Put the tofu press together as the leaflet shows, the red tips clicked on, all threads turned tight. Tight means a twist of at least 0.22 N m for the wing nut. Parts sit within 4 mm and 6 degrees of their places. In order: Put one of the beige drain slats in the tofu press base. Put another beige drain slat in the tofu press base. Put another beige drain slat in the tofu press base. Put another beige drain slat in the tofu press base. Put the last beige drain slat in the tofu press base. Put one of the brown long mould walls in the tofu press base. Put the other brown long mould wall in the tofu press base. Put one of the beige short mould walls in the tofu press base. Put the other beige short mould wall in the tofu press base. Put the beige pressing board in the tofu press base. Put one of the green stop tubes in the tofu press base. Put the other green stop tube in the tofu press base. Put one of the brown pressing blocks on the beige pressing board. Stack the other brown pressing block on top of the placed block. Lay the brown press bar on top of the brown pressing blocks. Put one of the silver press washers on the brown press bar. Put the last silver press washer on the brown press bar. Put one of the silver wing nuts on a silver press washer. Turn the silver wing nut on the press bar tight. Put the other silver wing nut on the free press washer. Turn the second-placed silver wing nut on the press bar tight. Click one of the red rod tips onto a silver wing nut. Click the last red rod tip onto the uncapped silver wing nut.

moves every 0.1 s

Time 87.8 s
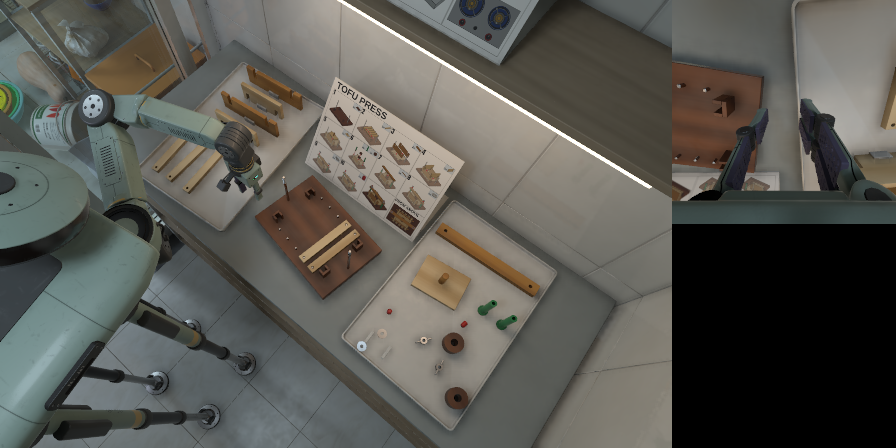C566 R440777400501600500425501566040e355726428

R446501535500495501500e435516475
R446501535500495501500e439515470
R447501535500495501500e443498461
R448502535501496501500e449494458
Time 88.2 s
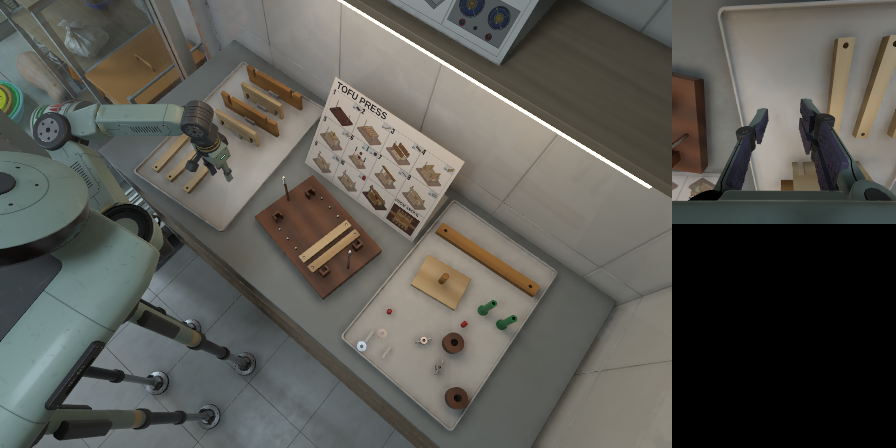C566 R414777417500600499419501559040e327731414

R450505532501496501500
R457514527500496501500
R469521520500497501500
R484522511
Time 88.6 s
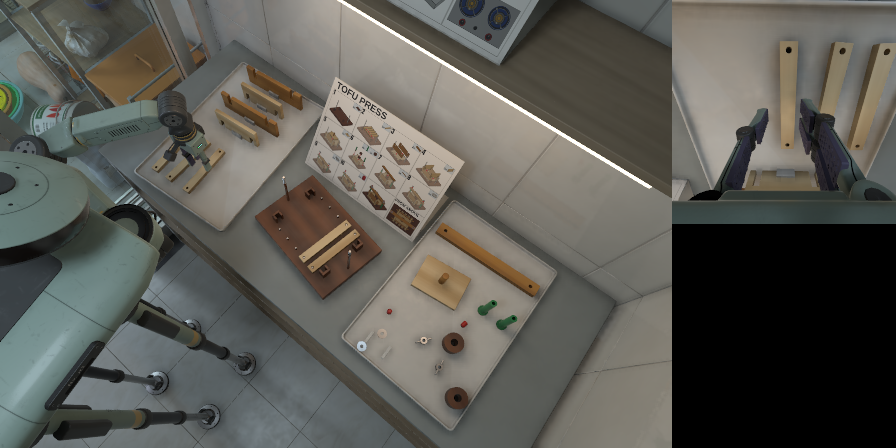C566 R398783427500600499417501555040e313736401

R495518504
R500510501
hold
hold
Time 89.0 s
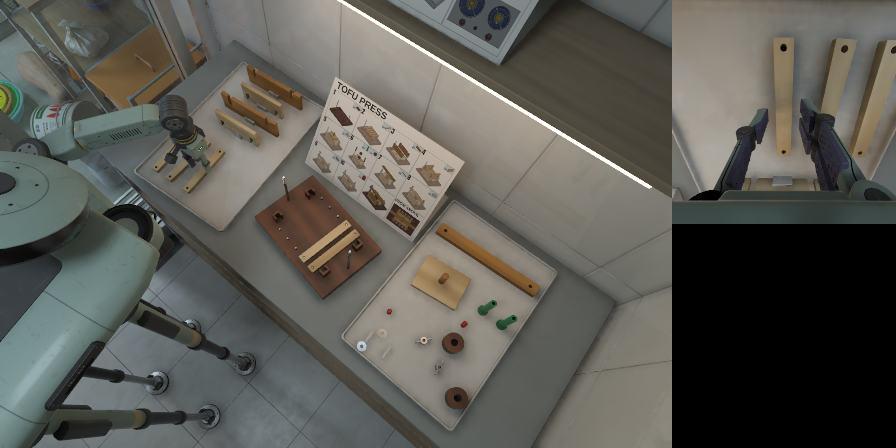C566 R397787427500600500417500556040e312739400

hold
hold
R500507500
R500513500
R500515499
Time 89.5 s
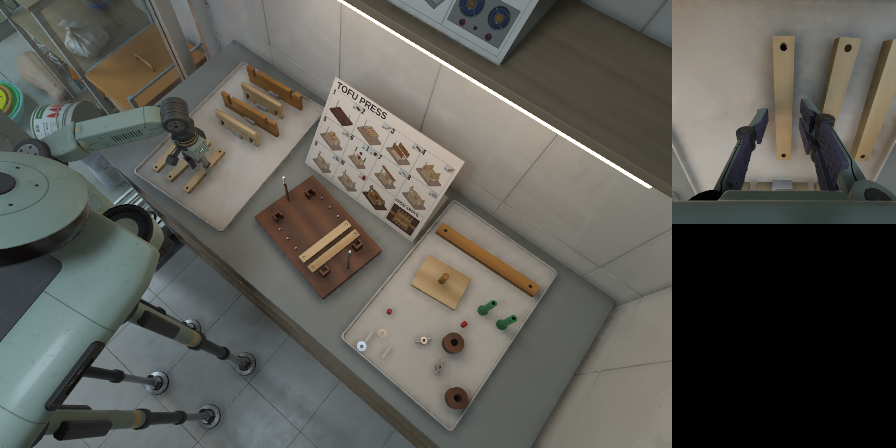C566 R397789427500600500417500556040e312740400

R501513499
R501508500
hold
hold
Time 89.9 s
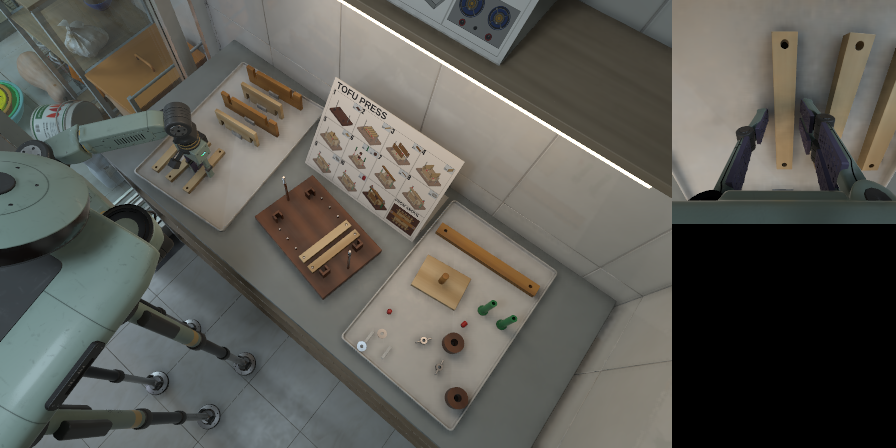C566 R398794427500600500417500555040e312742401

R500499500500500500475
hold
hold
hold
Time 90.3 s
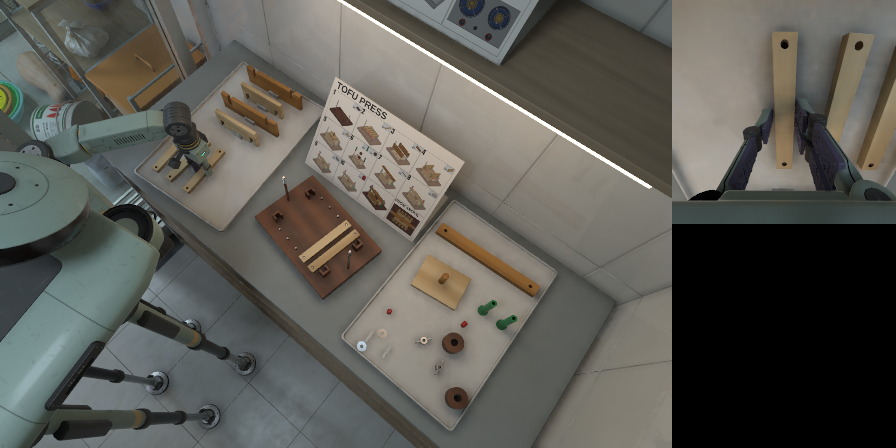C566 R398793427500600500417500555029e312742401

hold
hold
hold
hold
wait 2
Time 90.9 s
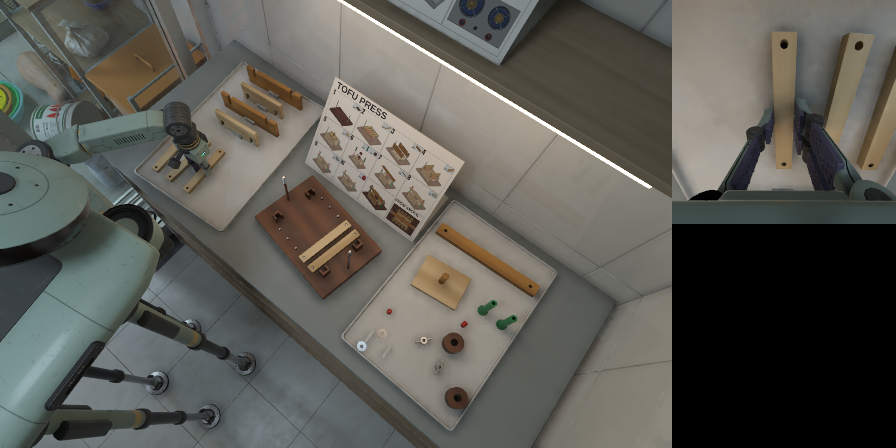C566 R398793427500600500417500555023e312742401

R500490500
R501479499
R505466497
R510455494e509463503
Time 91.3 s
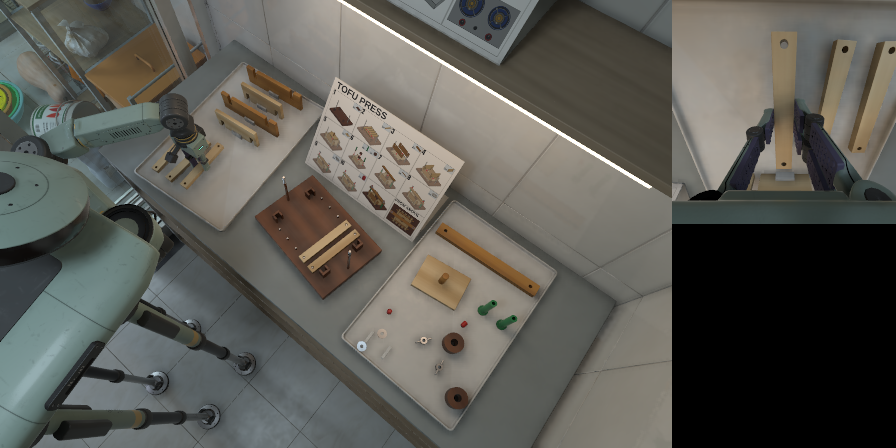C566 R398785426500600500417500555023e313737401

R519453488500501500500e515451504
R530455482499502500500e523456511
R540463477499502500500e532465519
R547472472499502500500e540476527
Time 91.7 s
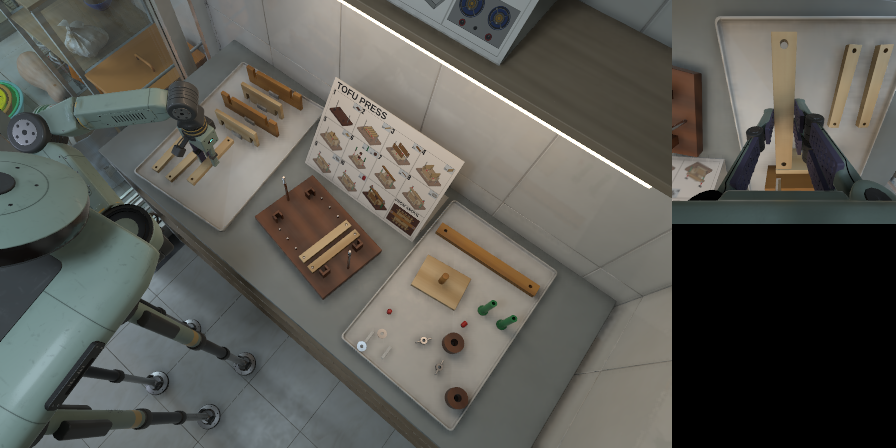C566 R413764418499600500418499557023e323718406

R549480470500503500500e545480528
R551483469500503499500
R551484469499503499500e552481522
R552484468499504499500e560493527
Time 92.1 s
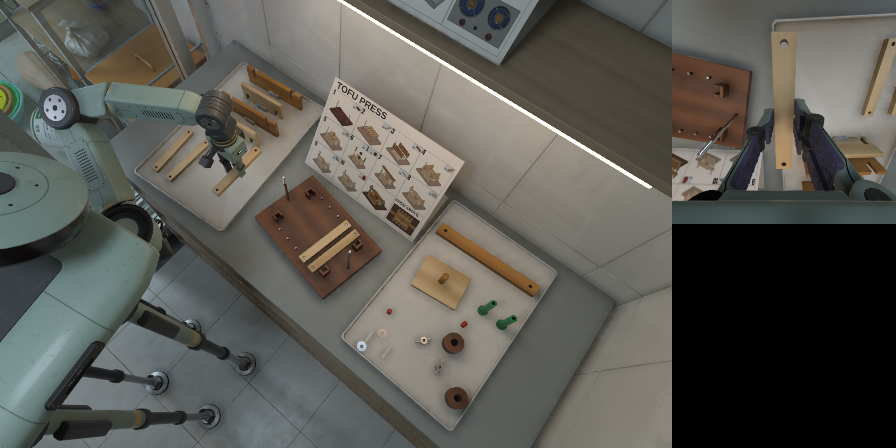C566 R432757406499600500420499561023e344709417

R552484468499505499500e565498525
R552485469500505499500e567499519
R552484468500505500500e569497512
R552485468500506500500e566492503
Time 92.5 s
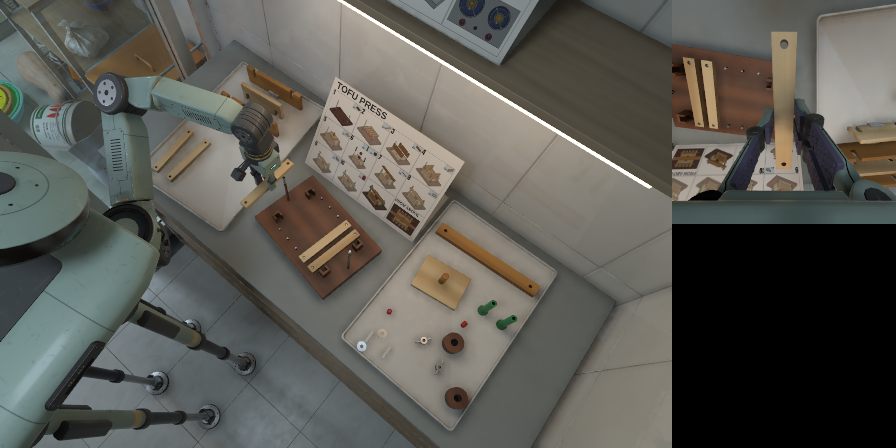C566 R458749391498600500426499567023e374707425

R551489469500507499500e567499500
R552495469500507499500e566504497
R548514472499506499500
R541532475500506499500
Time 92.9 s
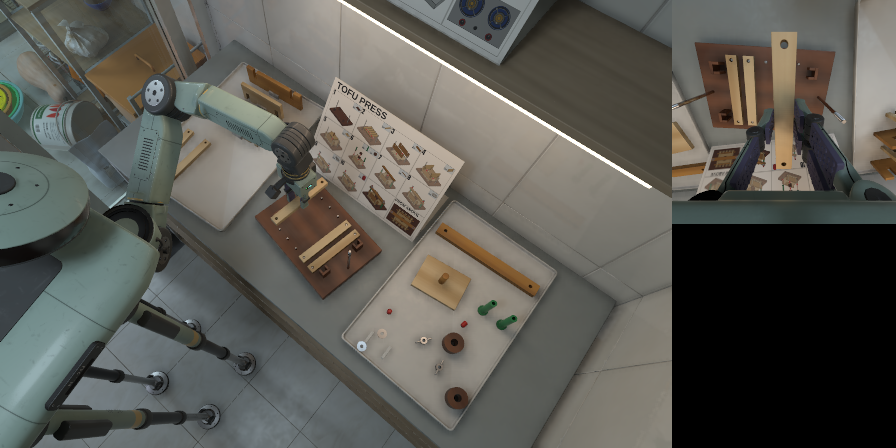C566 R477749379498600499432499573023e401707424

R530547482500505499500
R519555489500503499500
R510555495
R504549498
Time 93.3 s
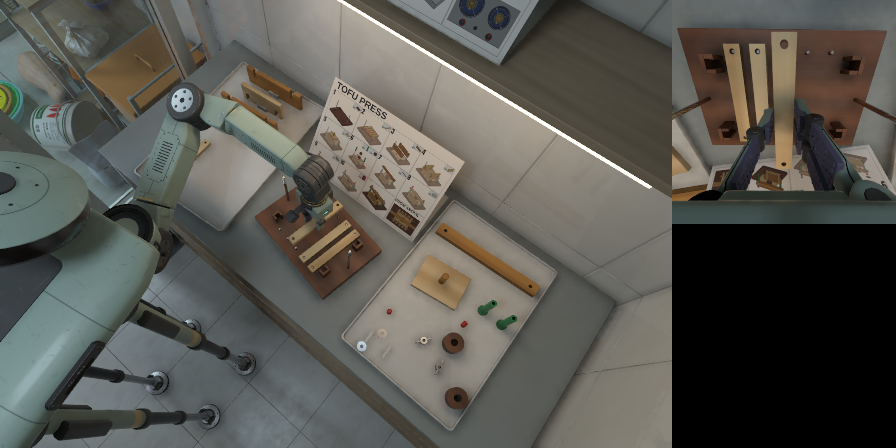C566 R487774373498600500436499576023e413716424

R501538499
R500524501
R500512501
hold
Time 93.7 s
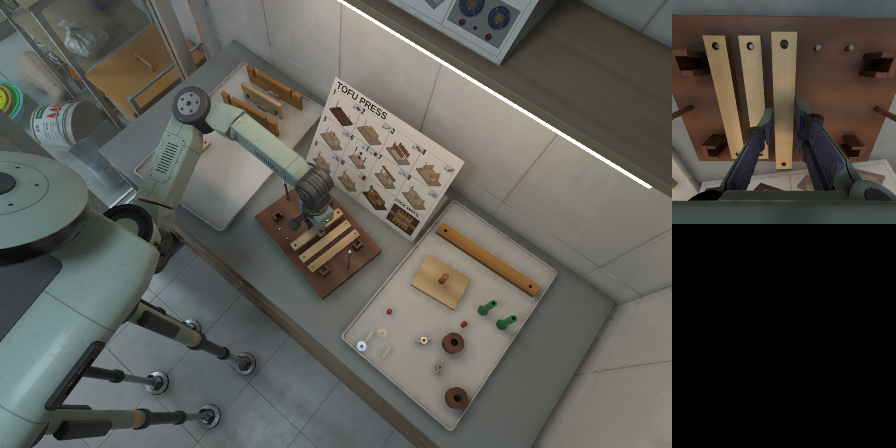C566 R487783373499600500436500577023e414721426

R499500500
hold
R500500500
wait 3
R500501500
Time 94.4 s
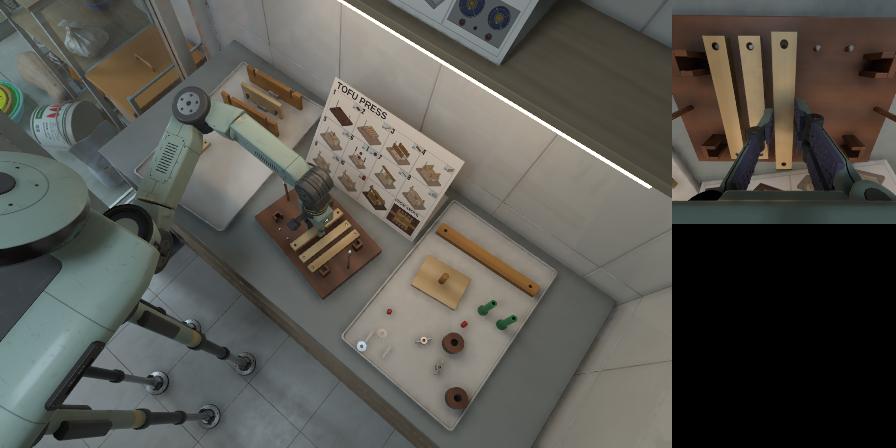C566 R487783373499600500436500577023e414721426

R500503500
R500505500500501499500
R500505500
R500504500500500500500
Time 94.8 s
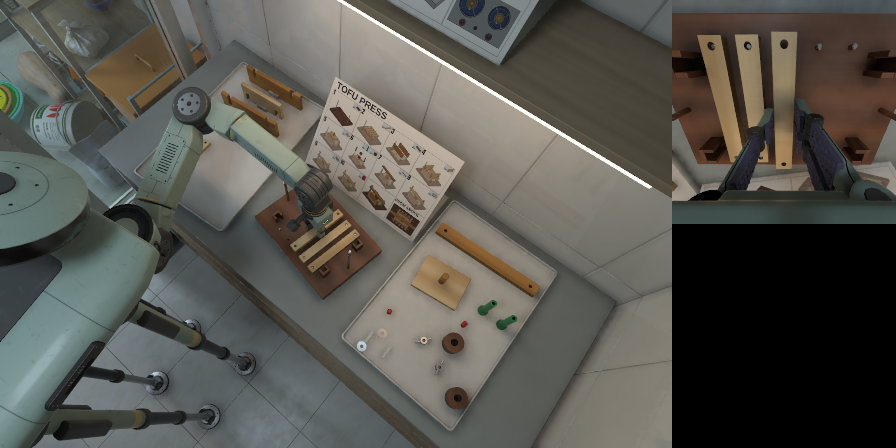C566 R487785373500600499436500577023e413722426

R500504500
R500505500
R500505500
R500505500
